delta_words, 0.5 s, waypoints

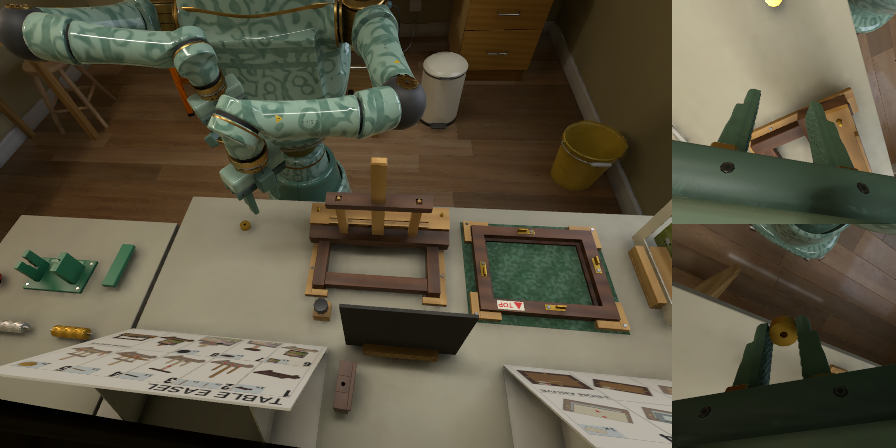R -280 557 680, 9 99 11, 83 -13 54, 23. L -193 573 477, -4 100 6, 72 -1 69, 44. Base. Camera 1584, -6 81 58, 100 8 0

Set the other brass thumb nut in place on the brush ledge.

R right 0 close 23 L left 86 down 83 away 43 tipnear 1 cw 21 tipleft 1 B500500500
